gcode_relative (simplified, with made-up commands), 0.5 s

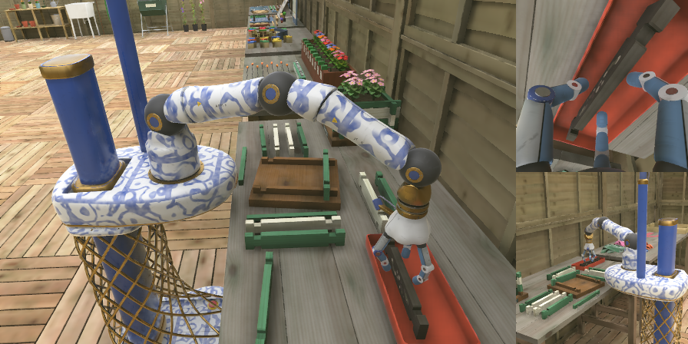R 612 -312 61, 0 0 -100, 100 -4 0, 63, tips 0 -29 146, 39 23 147, -39 22 147. Base. Camera 321 -915 661, -2 87 -49, 100 0 -5

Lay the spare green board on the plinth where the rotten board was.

G91 G1 X-90.1 Y-12.5 Z25.6 A-0.1 B0.1 C-1.3 S63.0
